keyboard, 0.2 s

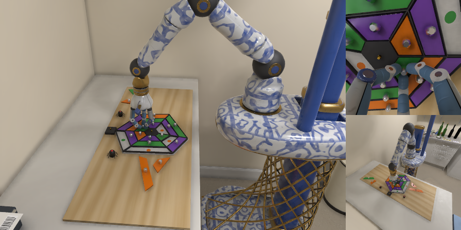R -113 640 984, 1 100 0, -83 1 56, 11, tips 0 -13 147, 13 7 147, -12 7 147. Base. Camera 675, 1 51 86, 100 -2 0

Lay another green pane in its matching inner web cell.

> r2 z5 thumb 0 -2 0 index 2 1 0 middle -2 1 0
